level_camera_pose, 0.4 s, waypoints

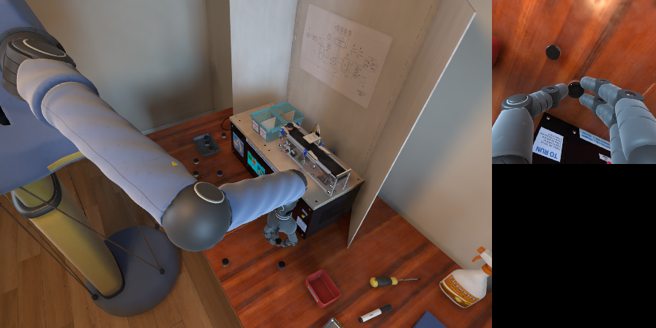R 140 997 566, 1 100 0, -85 1 53, 18, tips 0 -21 176, 15 20 178, -15 21 177. Base. Camera 1077, 0 71 71, 100 -1 0
R535749391501600500415501553018t500500500i500500500m500500500 B500500500

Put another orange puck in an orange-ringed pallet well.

R515749407501600500411500545004t500504499i500497499m500497499
